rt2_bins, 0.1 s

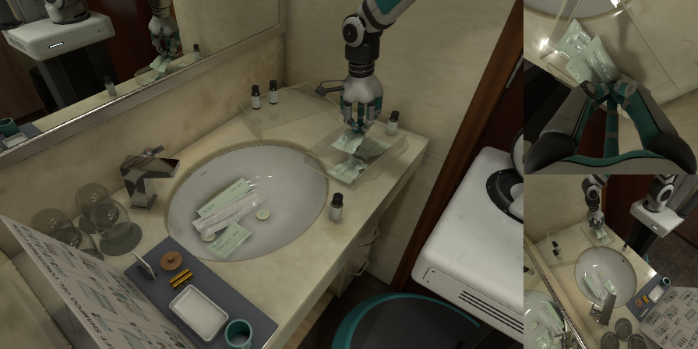R 444 -153 902, -14 -2 -99, -21 -98 5, 6, tips 0 -11 147, 8 -3 144, 6 7 145, -5 11 146, -11 -4 146. Base. Camera 149 565 1416, 50 -54 -68, -76 -65 -4

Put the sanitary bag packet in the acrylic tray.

0 120 112 121 128 129 130 255 128 128 128 128 128 128 128 128 128 128 128 128 128 128 128 128 128 128
